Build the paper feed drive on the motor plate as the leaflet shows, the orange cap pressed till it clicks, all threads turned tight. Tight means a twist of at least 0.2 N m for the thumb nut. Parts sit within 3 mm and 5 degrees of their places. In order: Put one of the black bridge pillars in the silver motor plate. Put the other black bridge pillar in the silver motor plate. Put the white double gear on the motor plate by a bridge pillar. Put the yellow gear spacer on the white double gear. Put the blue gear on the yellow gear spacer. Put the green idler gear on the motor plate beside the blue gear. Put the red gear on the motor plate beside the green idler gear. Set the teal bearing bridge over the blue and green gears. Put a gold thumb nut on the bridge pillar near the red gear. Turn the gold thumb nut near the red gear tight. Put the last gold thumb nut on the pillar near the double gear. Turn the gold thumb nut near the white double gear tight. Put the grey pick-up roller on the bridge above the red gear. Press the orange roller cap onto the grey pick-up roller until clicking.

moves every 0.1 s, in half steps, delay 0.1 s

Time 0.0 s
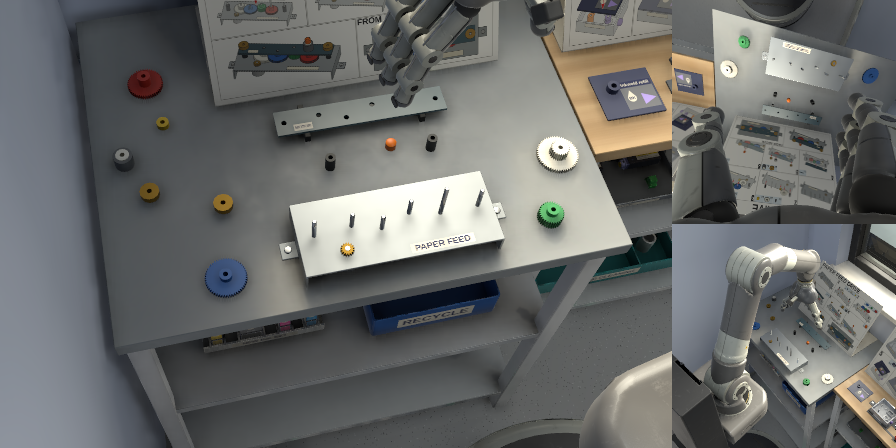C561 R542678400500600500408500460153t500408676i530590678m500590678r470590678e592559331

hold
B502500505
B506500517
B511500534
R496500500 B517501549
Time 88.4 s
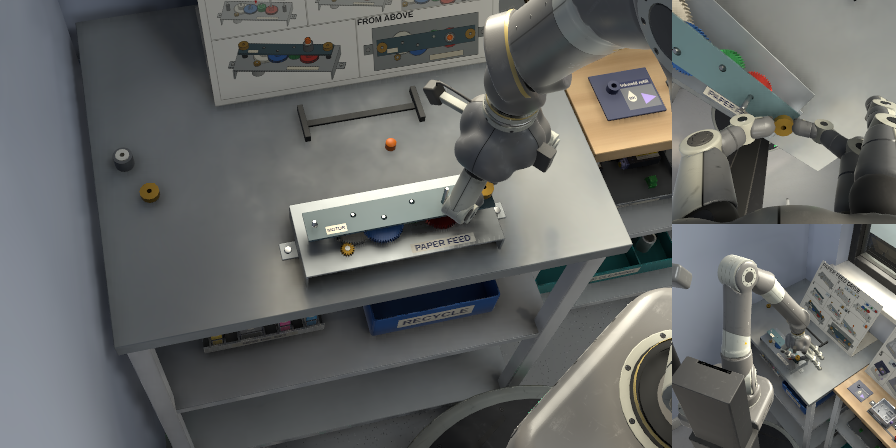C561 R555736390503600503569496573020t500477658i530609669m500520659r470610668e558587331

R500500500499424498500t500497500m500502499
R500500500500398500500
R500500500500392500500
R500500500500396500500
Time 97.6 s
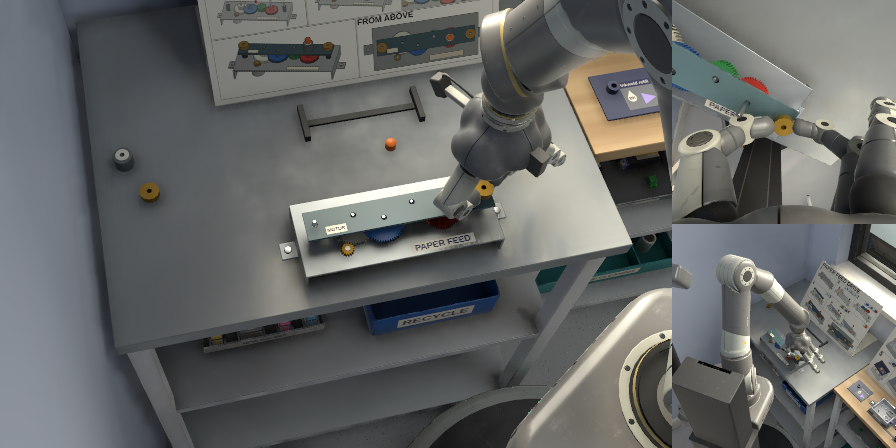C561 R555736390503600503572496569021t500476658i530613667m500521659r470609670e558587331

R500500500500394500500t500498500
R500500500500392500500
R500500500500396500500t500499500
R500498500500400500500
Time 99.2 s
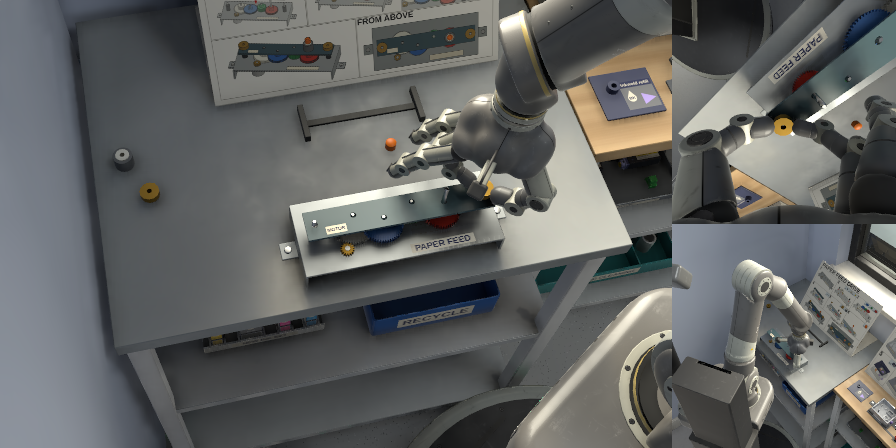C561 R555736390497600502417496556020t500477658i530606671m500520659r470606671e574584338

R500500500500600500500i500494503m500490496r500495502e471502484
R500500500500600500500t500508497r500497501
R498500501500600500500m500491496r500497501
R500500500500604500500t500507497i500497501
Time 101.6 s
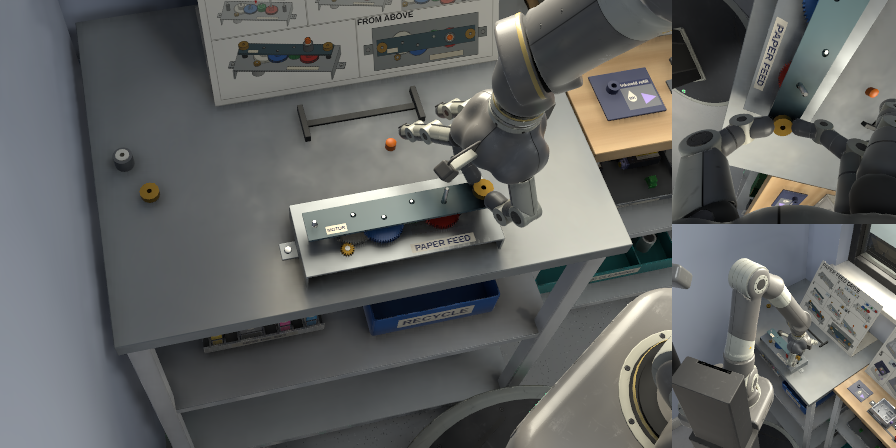C561 R555737390498600504452496587019t500477657i530618662m500519659r470619662e570584336

R500498500500600500500i500492506m500488495r500492506
R500498500502604499500t500509497i500492505r500492505
R500500500502606499500t500506497i500495503m500491496r500495503
R500500500500600500500t500502499i500501499m500497499r500501499
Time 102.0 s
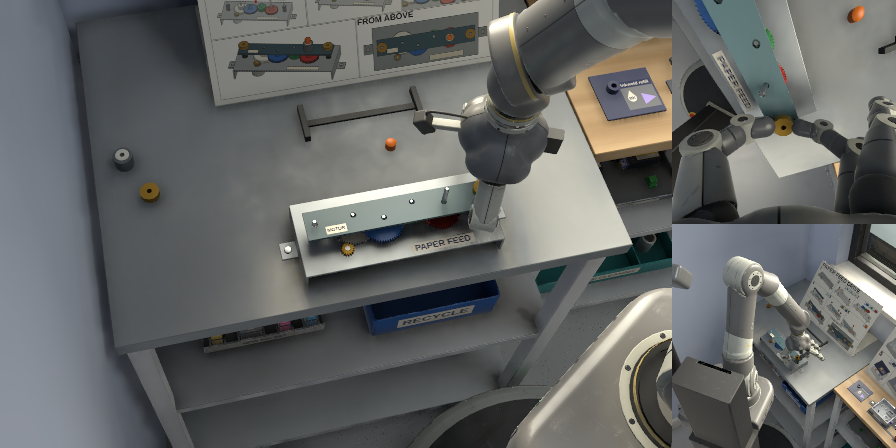C561 R555736390501600504529496596019t500477658i530609669m500519659r470610668e564585333

R500500500500582500500t500499500i500506496m500499500r500506496
R500500500500514500500t500498500m500501500
R500500500500442500500t500497499i500503498m500502499r500503498
R500500500500404500500t500497500
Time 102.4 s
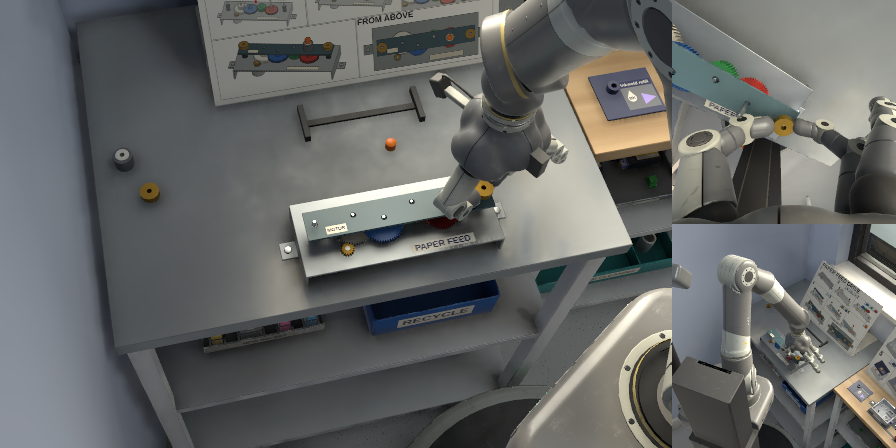C561 R555736390503600503571496571022t500476658i530612667m500521660r470612667e559587331

R500500500500392500500m500501499
R500500500500394500500t500499500
R500500500500398500500i500504497m500501500r500504498
R500500500500400500500i500508494m500502501r500507495
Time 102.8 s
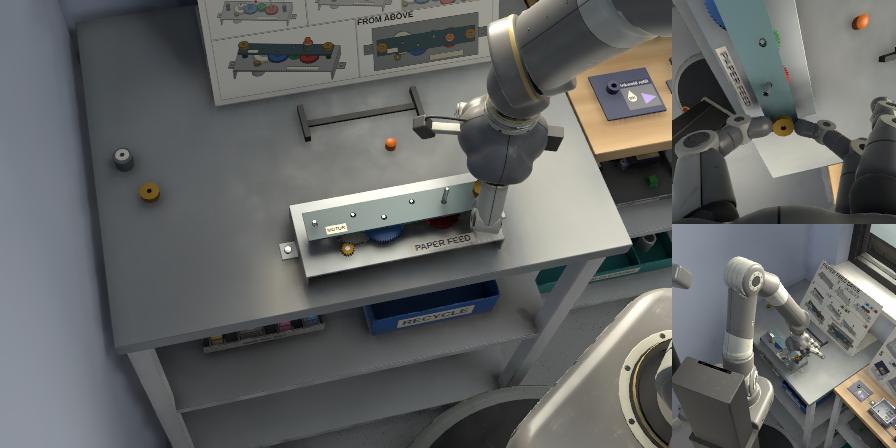C561 R555737390500600504502496600026t500474657i530612667m500522659r470613666e567585334

R500500500500400500500i500509493r500508494
R500500500500402500500t500501500i500509493m500500501r500507494
R500500500500406500500t500504499i500503498m500495498r500505496
R500498500500438500500t500505501i500503497m500496501r500504496
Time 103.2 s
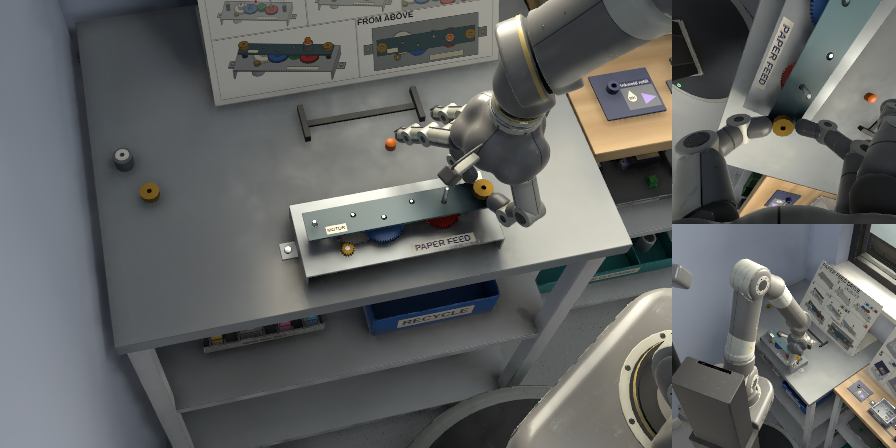C561 R555737390497600504431496573027t500474657i530622660m500524660r470621661e573584337

R501498502500510500500t500501500i500501499m500499500e492500497
R501500502500570500500t500504499i500499501m500495498r500499501e478502490
R498500501498596501500t500507496i500496503m500489493r500493506
R500500500498600501500t500508495i500493506m500487493
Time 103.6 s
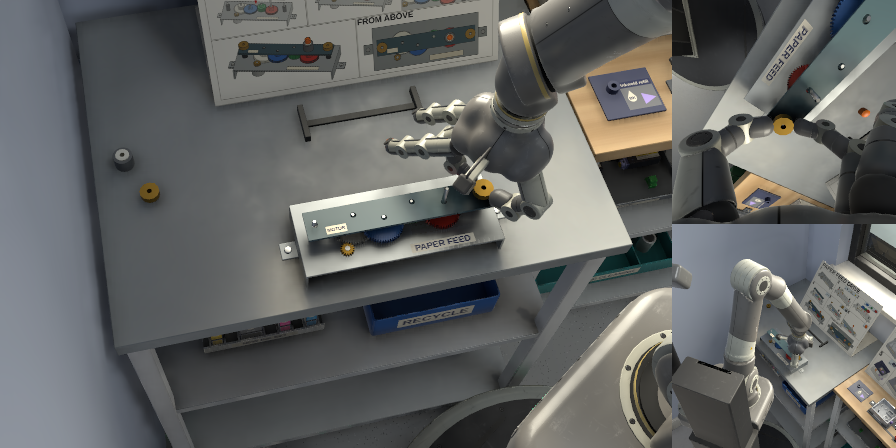C561 R555736390497600504430496571022t500476658i530622660m500521659r470624657e572584337

R500500500500600500500t500510496i500492507m500487494r500492506
R500498500502602499500i500492506r500492506
R500498500500604500500i500493505m500488495r500492506
R500500500500606500500t500508496m500488495r500493505
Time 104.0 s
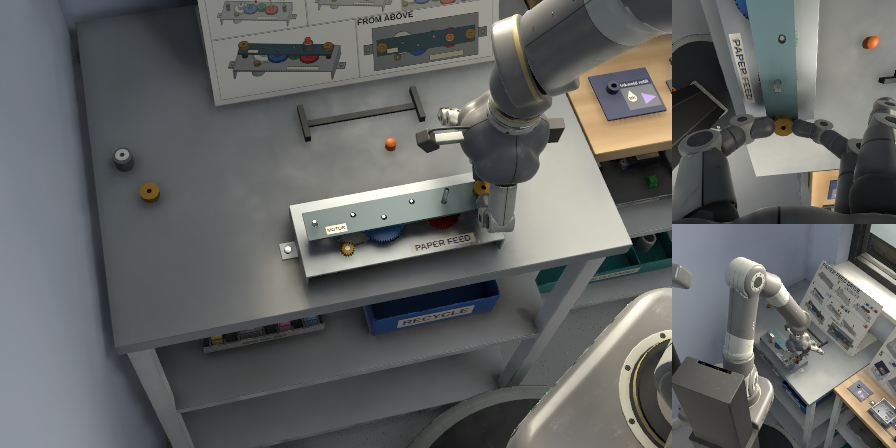C561 R555737390500600504501496600019t500477657i530613667m500519658r470614665e567585334

R500500500499604498500t500504498i500502498m500494497r500499500
R500500500500594500500t500500499i500506496m500499500r500505496e457512481
R498500501500542500500t500498500i500507495m500501500r500506496
R498500501500468500500t500497500m500502500
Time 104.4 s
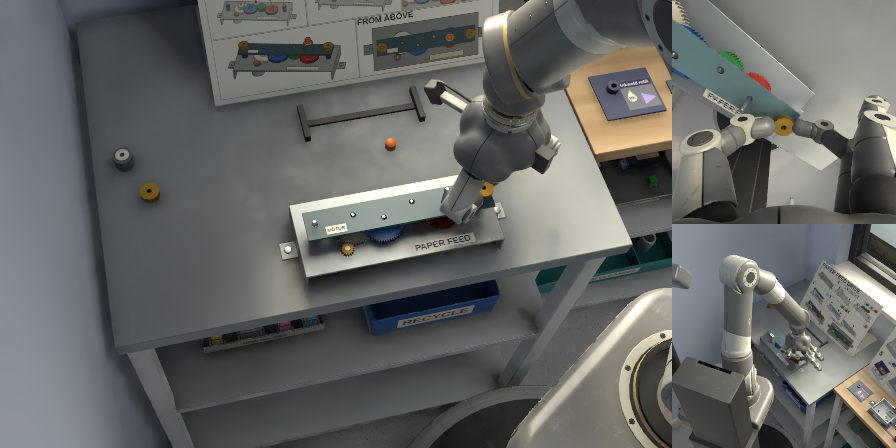C561 R555737390503600503571496571020t500477657i530607671m500520659r470610668e559587331

R501500502500416500500m500502499
R502500499500396500500t500498500
R501500497500392500500
R500500500500394500500
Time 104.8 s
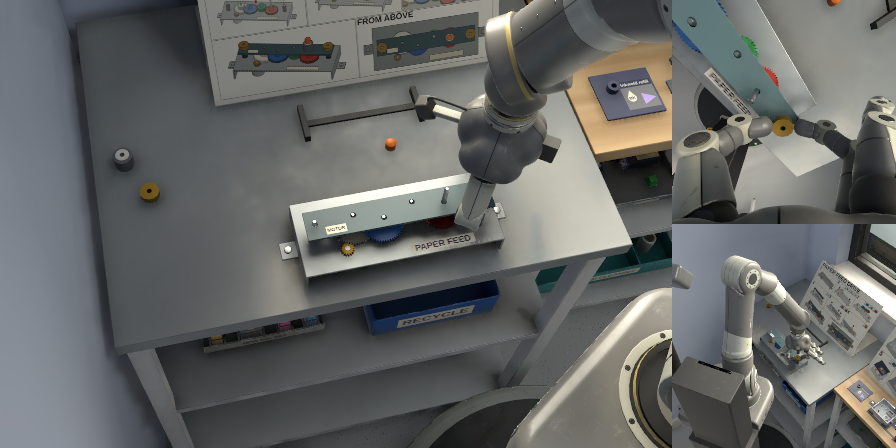C561 R555737390501600504530496595025t500474657i530610669m500522659r470615665e564586333

R500500500500398500500i500508494m500501501r500504497
R498500501500400500500i500506496r500507494
R500498500500402500500t500502501i500514489m500499502r500509492
R501498502500404500500t500503500i500510491m500498500r500505495
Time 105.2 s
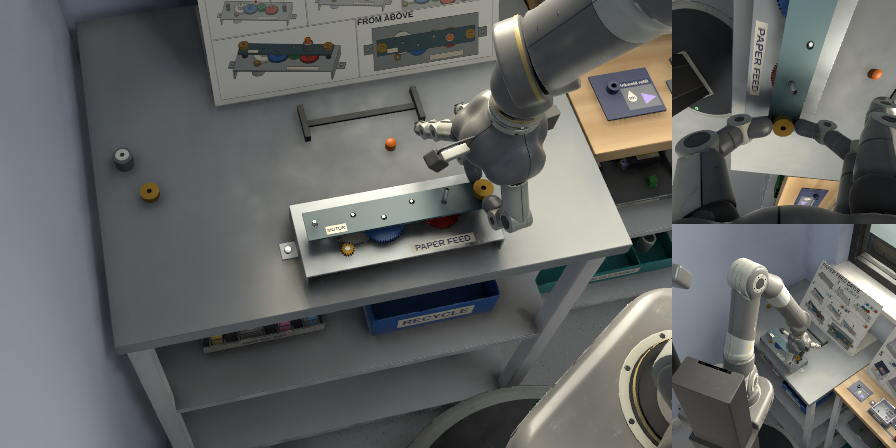C561 R555737390498600504453496588026t500474657i530614666m500523659r470619662e570584336

R500500500500416500500t500505499i500504496m500494498r500502498
R500500500500480500500t500508497i500494504m500490495r500498502
R500500500500552500500t500510496i500492506m500487494r500495504
R498500501500590500500i500492506r500494504
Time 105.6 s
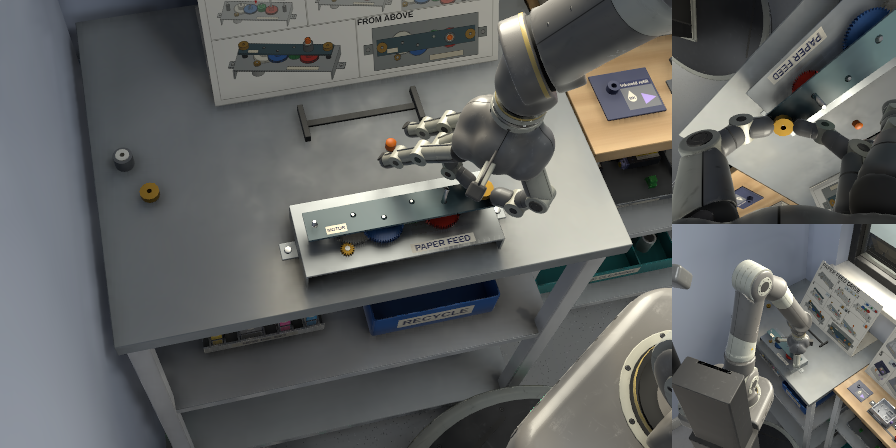C561 R555737390497600503416496554021t500476658i530620660m500520659r470617663e574584338

R499500503500600500500t500509496i500492505m500487494r500494505
R501500502500600500500i500492505r500494504
R500500500500602500500i500492505m500488495r500492505
R500500500500604500500i500492504m500489495
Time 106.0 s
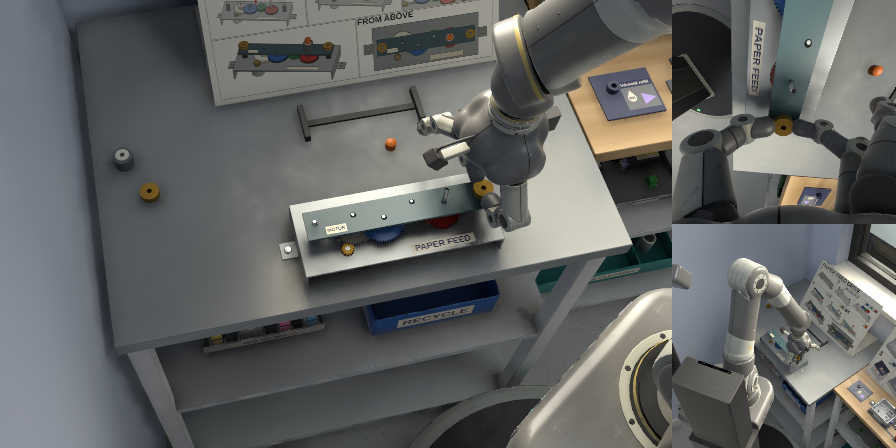C561 R555737390499600504473496596019t500478657i530610668m500519658r470610668e569584336

R500500500500606500500t500508497i500493504m500490496r500495503e460508482
R500500500500606500500t500505498i500497502m500493497r500498501
R500500500500598500500t500501499i500503499m500498499r500502499
R501500502500580500500t500499500i500505497m500501500r500503498
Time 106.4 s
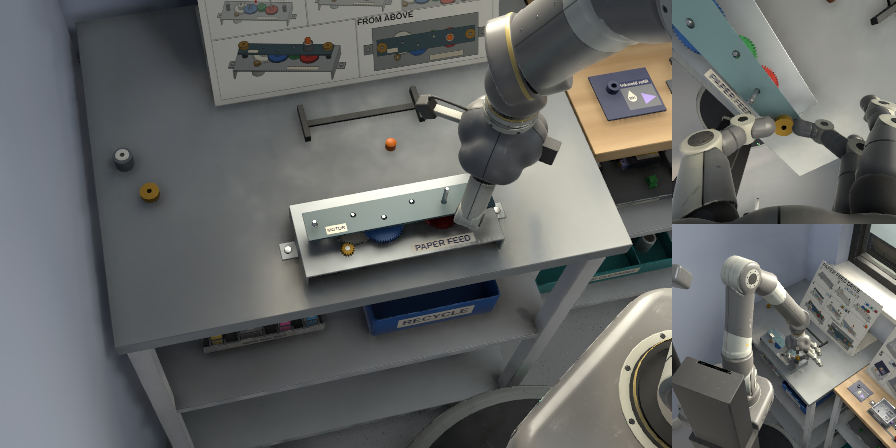C561 R555737390502600503551496586019t500478658i530602672m500520659r470604672e561586332

R501500502502544499500
hold
R500500500500500500500
Rm500499499
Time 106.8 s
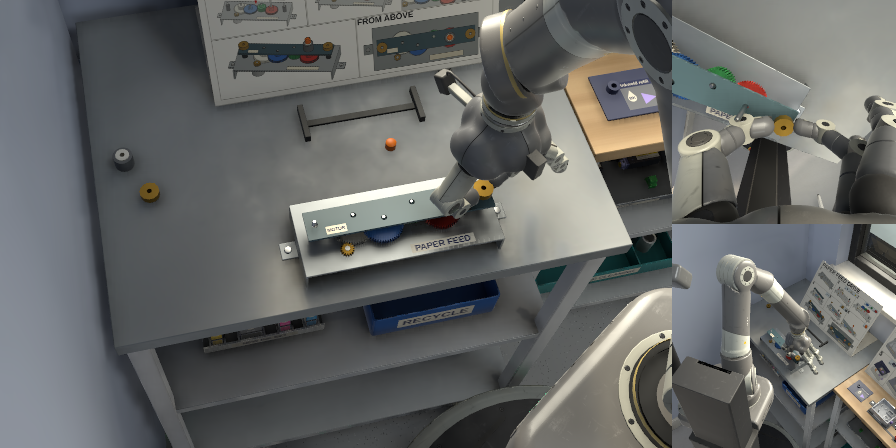C561 R555737390503600503579496561022t500476658i530607669m500521659r470606671e557587331

R500500500500488500500t500498499m500502499
R500500500500454500500t500497499
R500500500500420500500
R500500500500400500500
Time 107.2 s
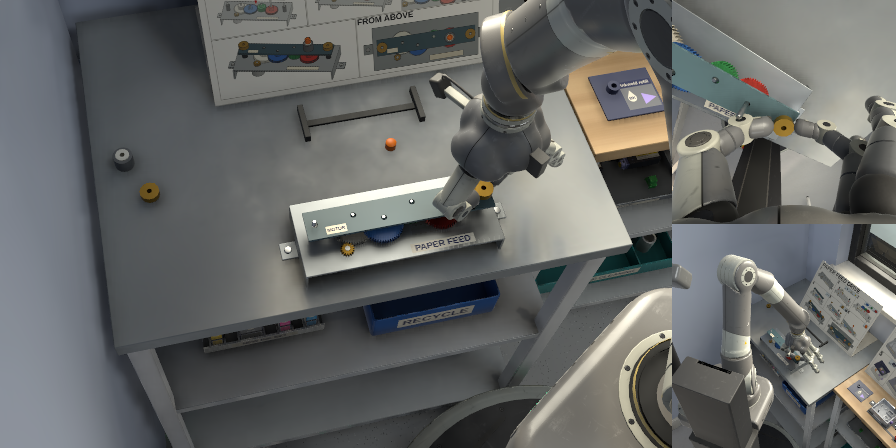C561 R555737390503600503569496572025t500475657i530607669m500523659r470607671e559587331

R500500500500394500500
R500500500500396500500t500500501i500507496m500501501r500507495
R500500500500398500500i500510494r500512491
R500498500500400500500i500510493r500514490
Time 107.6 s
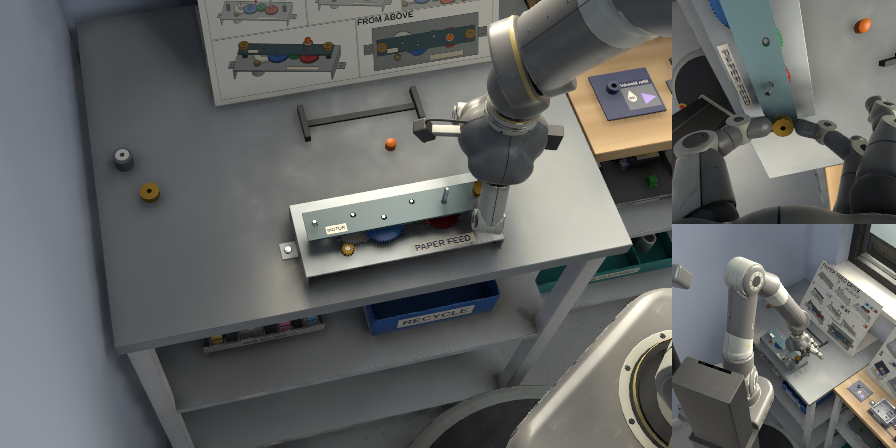C561 R555737390500600505498495600027t500473657i530608668m500523659r470608670e567585335

R500498500500400500500i500510493m500501501r500511492
R500500500500402500500t500502500i500509493m500499500r500507494
R500500500500408500500t500505498i500502498m500494498r500501499
Rt500505500i500502498m500496500r500502498
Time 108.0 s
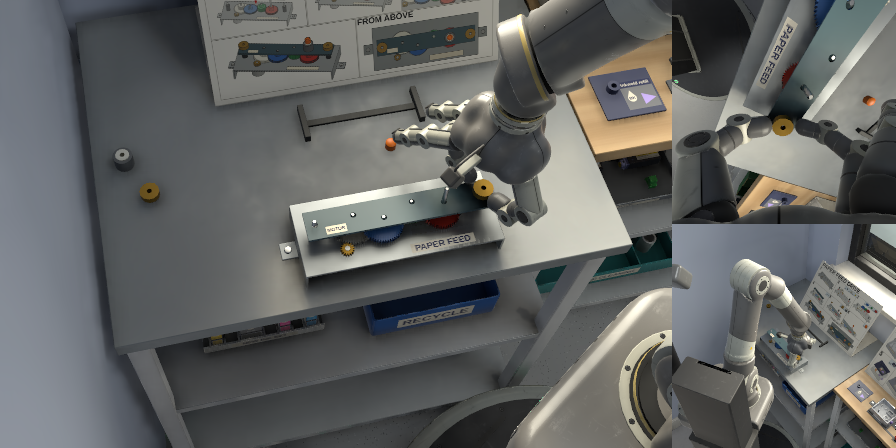C561 R555737390497600504429495570027t500474658i530623659m500524660r470623659e573584337

R500500500500524500500t500501500m500500501
R498500501500578500500t500503499i500503497m500496499r500502498
R498500501498598501500t500506497i500499501m500490495r500497502
R501500502498602501500t500508495i500494505m500487493r500493505
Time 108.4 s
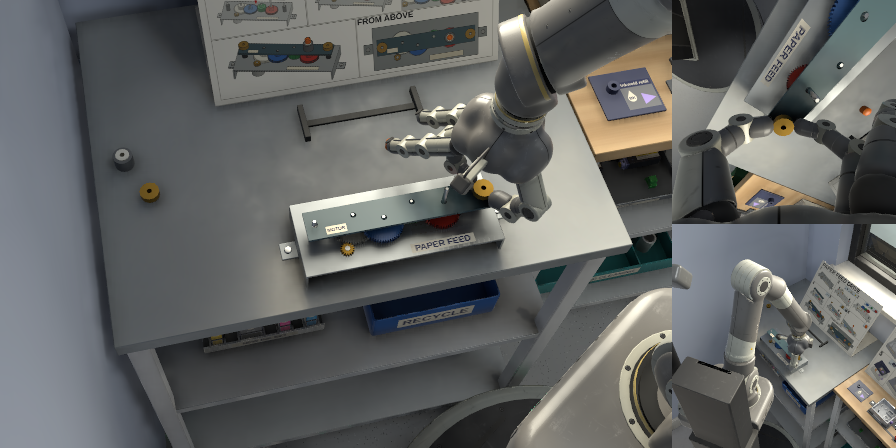C561 R555737390497600504433495574023t500476658i530621661m500521660r470622660e573584337

R501500502500600500500t500508496i500493505r500493506e467504484
R500500500499600498500t500510496i500492506m500488495r500495503
R500498500500604500500i500494504r500498501
R500498500500608500500t500508497i500495504m500489496
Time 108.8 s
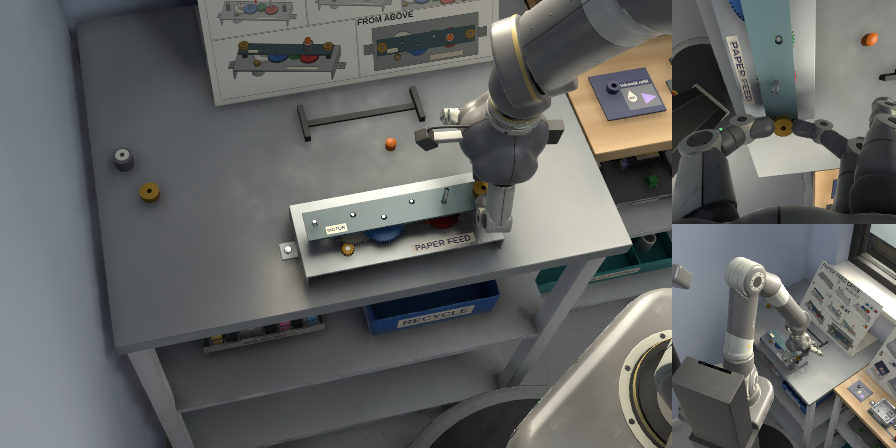C561 R555737390500600504504496600019t500477657i530613667m500519658r470611668e566585335

R500500500500602500500t500503498i500499500m500495498r500501500
R500500500499590498500t500500499i500503498m500499499
R500500500500528500500t500498499m500501499r500501500
R500500500502454499500t500497499m500502499
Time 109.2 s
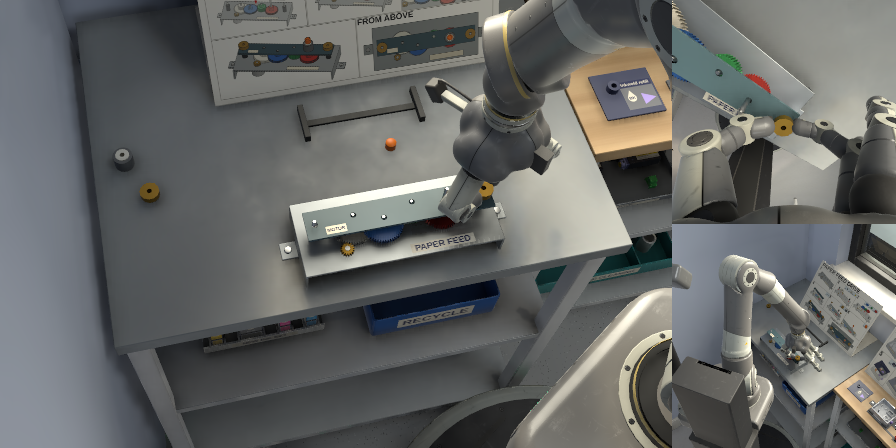C561 R555737390503600502572496569020t500477658i530610669m500520659r470611668e559587332

R500500500500410500500t500497500
R500500500500394500500
R500500500500392500500
R502500499500396500500
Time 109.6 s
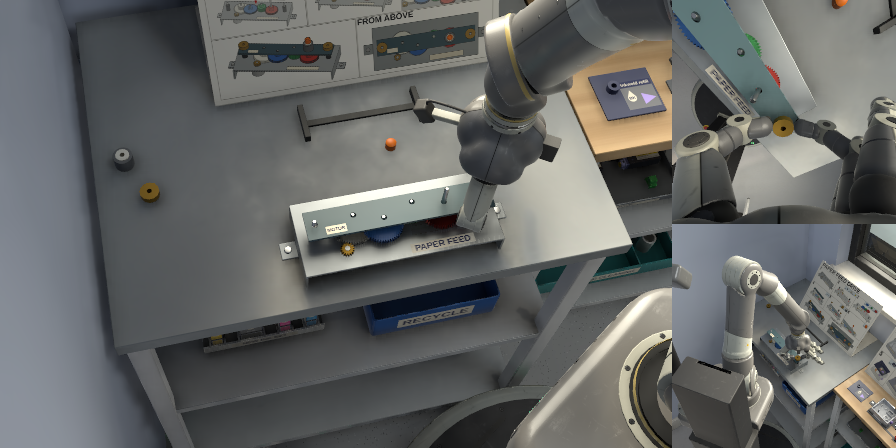C561 R555737390501600504526496597025t500474657i530613667m500522659r470609670e565585334

R500500500500400500500i500504497m500501500r500506495
R500498500500400500500i500507494m500502501r500510492
R500498500500400500500t500502500i500511490r500515487
R500500500500406500500t500504500i500507494m500497500r500513489
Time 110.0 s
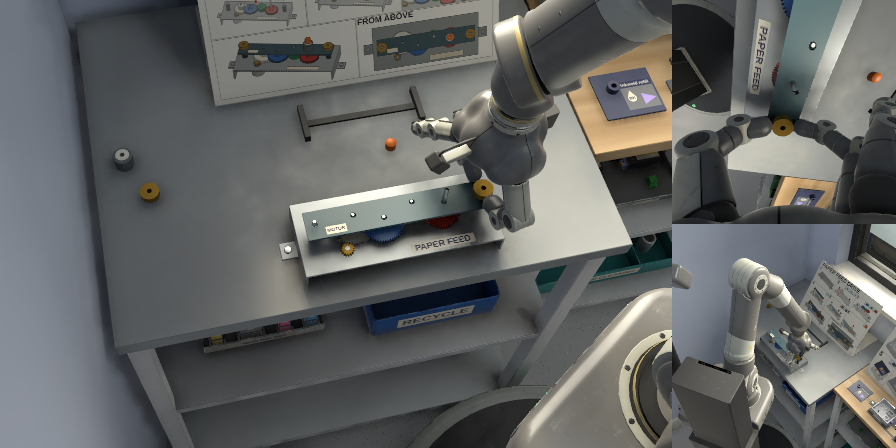C561 R555737390498600504449496586026t500473657i530616665m500523659r470610669e571584337

R500500500500428500500t500507498i500496503m500492497r500506495
R500500500500496500500t500509497m500488495r500499501
R499500503500560500500t500509496i500492506m500487494r500496503
R498500501498592501500i500492506r500495503
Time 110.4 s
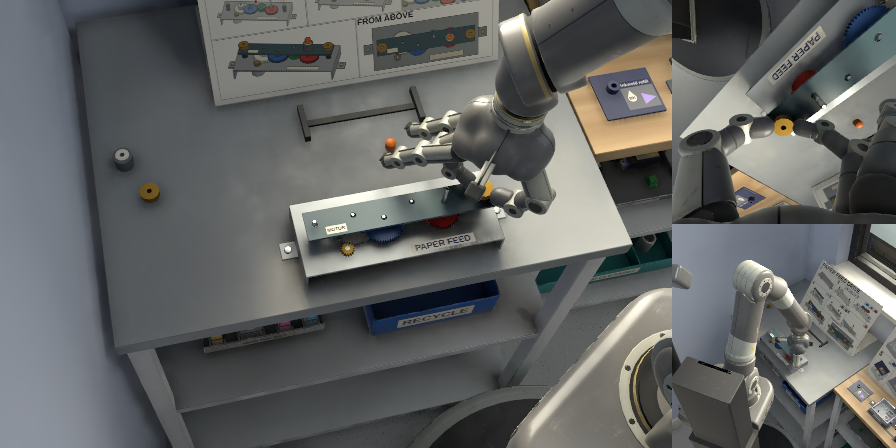C561 R555737390497600503418495557020t500477657i530617663m500520658r470616665e574584338

R500498500500600500500t500509497i500492505m500488495r500495503
R500498500500602500500t500509496i500492505r500493504e469504483
R498500501500602500500i500492505r500492505
R499500503500602500500t500508496i500492505m500489495r500492505
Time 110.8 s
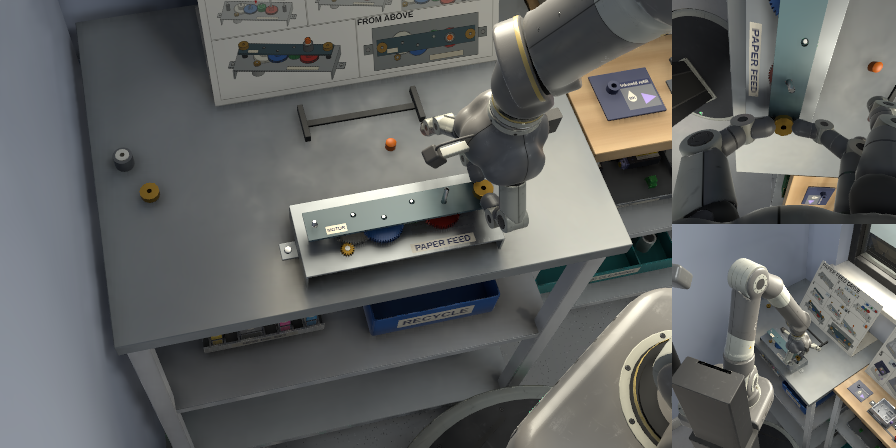C561 R555737390499600504477496597019t500478657i530608669m500520659r470609669e569584335

R501500502500606500500t500507497i500492505m500490495r500492504
R500500500500606500500t500504498i500498501m500494497r500498501
R500500500500598500500t500501500i500504497m500499500r500504498
R501500502500556500500t500499500m500501500r500506497
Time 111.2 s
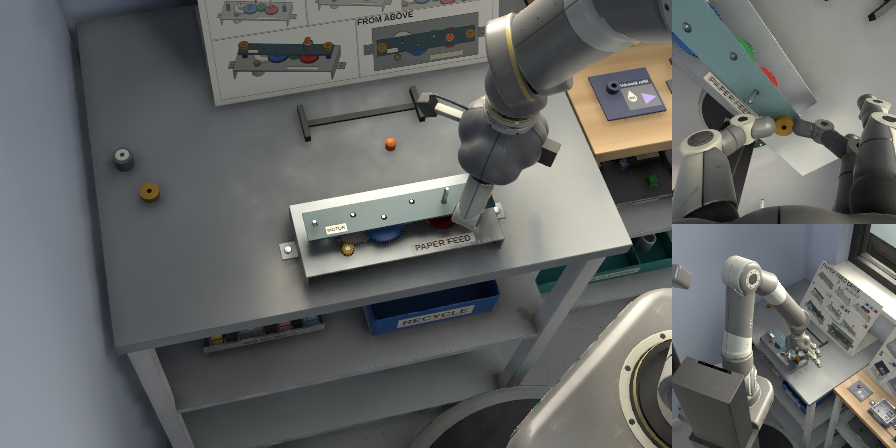C561 R555737390502600503554496584019t500478657i530600674m500520659r470600674e562586333

R501500502499482498500t500497500m500502500
R500500500500424500500i500502499m500502500
R500500500500398500500
R502500499500394500500
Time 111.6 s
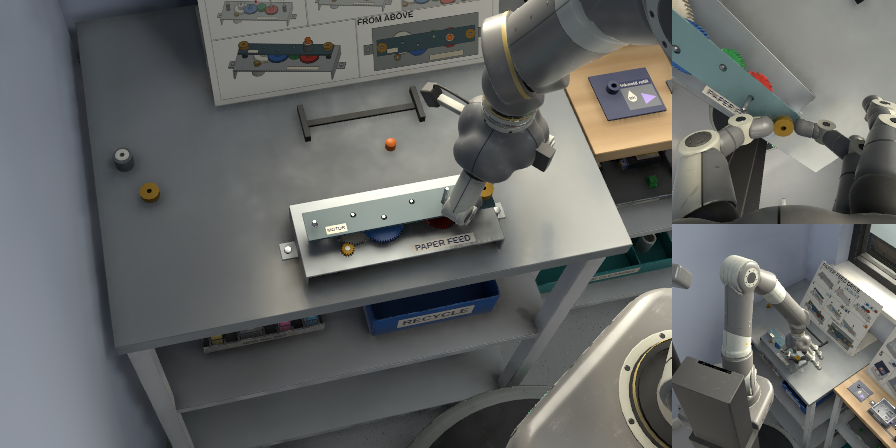C561 R555737390502600503552496585024t500475658i530605671m500522659r470605671e562586333

R500500500500396500500t500499499
R500500500500398500500t500499500i500502499r500503498
R498500501500400500500i500507496m500501500r500507495
R500500500500400500500t500502501i500519486m500499501r500519486
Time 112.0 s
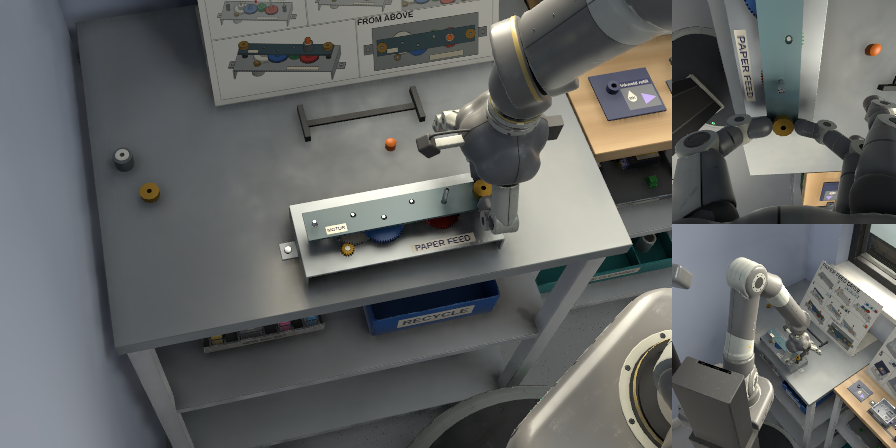C561 R555737390499600504474496597026t500474657i530606671m500523659r470606671e569584336

R500500500500404500500t500502500i500516488m500498500r500516488
R500500500500410500500t500504499i500506495m500494498r500506495
R500500500498464501500t500507497i500493505m500490495r500496503
R501500502498540501500t500510496i500492506m500486493r500492506
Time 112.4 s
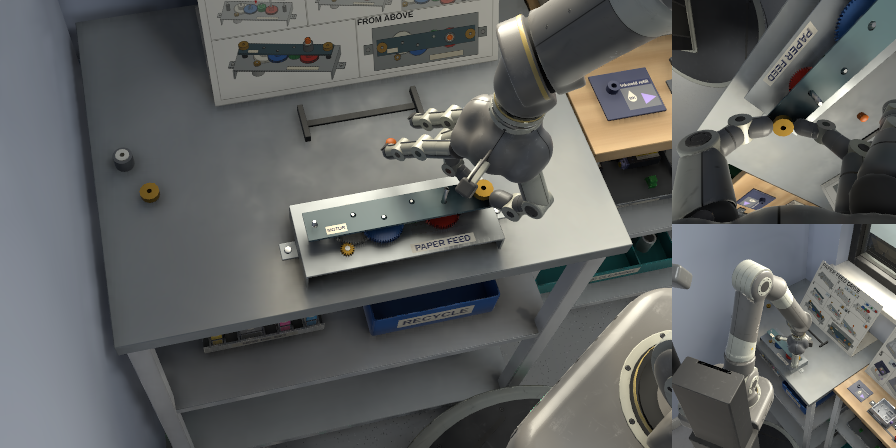C561 R555737390497600503416496554023t500475658i530622659m500521659r470622659e574584338

R501498502500586500500i500492506r500492506
R500498500500598500500t500509496i500492505r500492506
R500498500500600500500t500510496i500492505m500487495r500492505e469502483
R500498500500600500500i500492505r500492505
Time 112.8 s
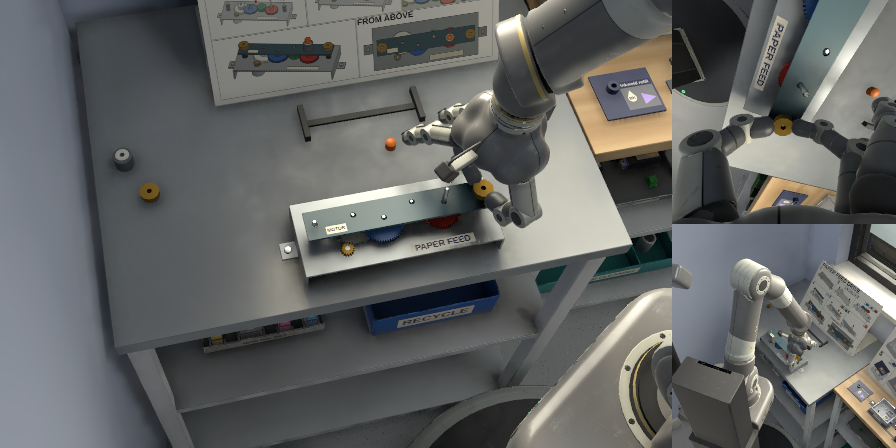C561 R555737390498600504452496588019t500477657i530612667m500519658r470613666e572584337

R498498501502602499500t500509496i500492505m500488495r500492505
R498500501500606500500t500508496i500492505m500489495r500492505
R498500501500606500500t500506497i500495503m500492496r500495503
R500500500500600500500t500502499i500501499m500497499r500501499
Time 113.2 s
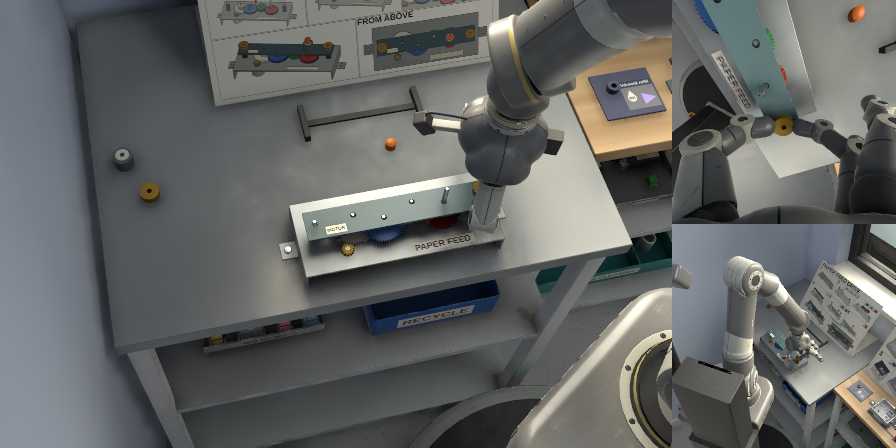C561 R555737390501600504529496596019t500477658i530602673m500519659r470603672e564585334

R500500500500580500500t500499500i500505497m500501500r500505497
R500500500500514500500t500498500m500502500
R500500500499444498500t500496500m500503500
R500500500500406500500
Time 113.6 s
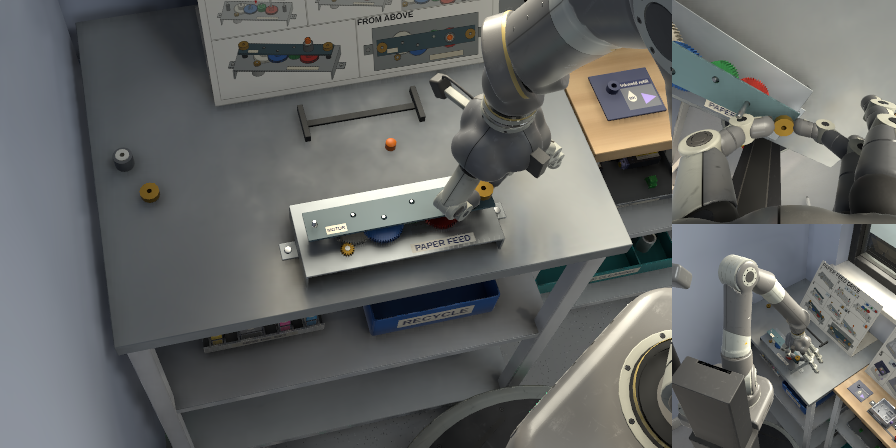C561 R555737390503600503570496571022t500476658i530604671m500522660r470605671e560587332

R500500500500392500500
R502500499500392500500
R500500500500398500500i500503498r500503498
R500500500500400500500i500511493m500501500r500510493
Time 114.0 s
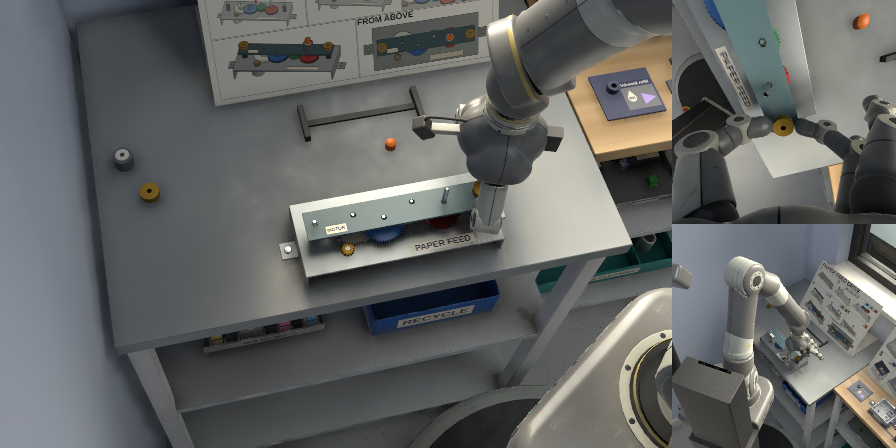C561 R555737390500600504501496600027t500473658i530605671m500523660r470606671e567585335

R500498500500400500500i500513491r500514490
R500498500500402500500t500502500i500516488m500499500r500515488
R500500500500406500500t500504499i500508494m500494498r500507494
R500500500500424500500t500501500i500507495m500499500r500505495
